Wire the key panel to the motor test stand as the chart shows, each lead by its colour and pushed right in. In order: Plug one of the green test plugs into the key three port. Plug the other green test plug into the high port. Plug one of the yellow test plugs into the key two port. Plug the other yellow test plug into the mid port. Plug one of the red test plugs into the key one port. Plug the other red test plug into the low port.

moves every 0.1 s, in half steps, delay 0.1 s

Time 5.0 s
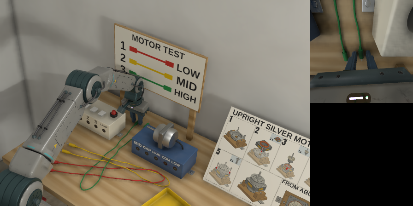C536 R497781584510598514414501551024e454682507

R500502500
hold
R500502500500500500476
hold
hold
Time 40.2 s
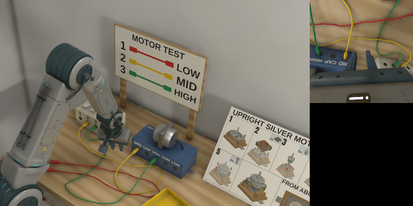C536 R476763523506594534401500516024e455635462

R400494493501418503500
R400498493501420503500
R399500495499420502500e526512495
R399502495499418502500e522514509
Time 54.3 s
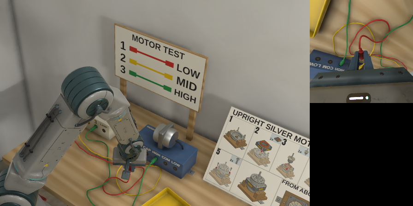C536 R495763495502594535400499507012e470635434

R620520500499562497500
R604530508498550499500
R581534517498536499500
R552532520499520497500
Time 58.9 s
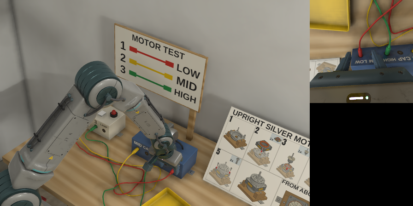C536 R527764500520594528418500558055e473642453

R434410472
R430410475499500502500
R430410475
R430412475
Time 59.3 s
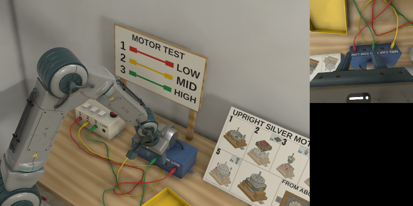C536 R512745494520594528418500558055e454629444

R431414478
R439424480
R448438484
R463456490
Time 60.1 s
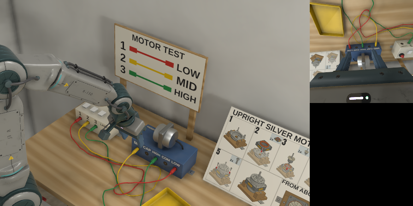C536 R494723488520594528418500558055e423620429

hold
hold
hold
hold
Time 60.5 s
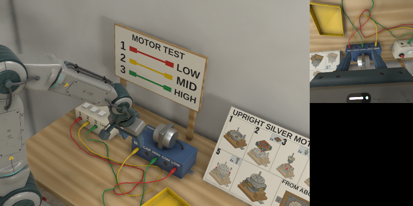C536 R494723488520594528418500558055e423620429

hold
hold
hold
hold
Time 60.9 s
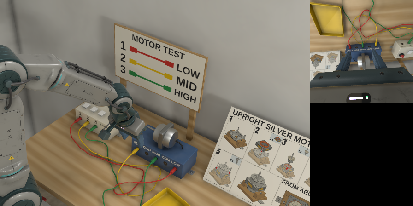C536 R494723488520594528418500558055e423620429

done
